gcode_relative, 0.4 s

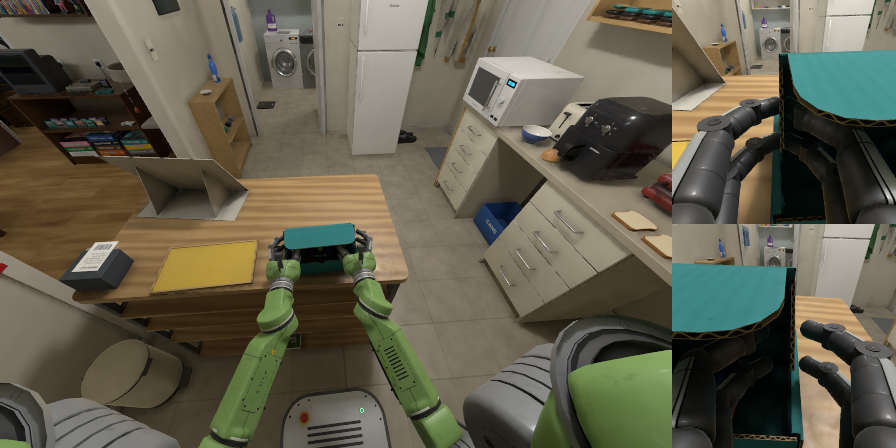R 555 -103 970, 99 6 -13, 6 -100 5, 26, tips 19 -20 146, 18 22 146, -18 22 146, -18 -19 146. L 551 105 977, 99 -2 -11, -2 -100 -5, 0, tips 19 3 146, 18 -8 146, -18 -7 145, -18 5 146. Base. Head -6 48. Camera 108 -7 1545, 66 -7 -74, -10 -99 0

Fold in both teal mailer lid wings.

T1 G91 G1 X-18.4 Y-1.6 Z3.1 A1.0 B4.7 C0.6 S24.7
T1 M100 (ring) 0.0 -0.8 1.0
T2 G91 G1 X0.3 Y0.2 Z-0.2
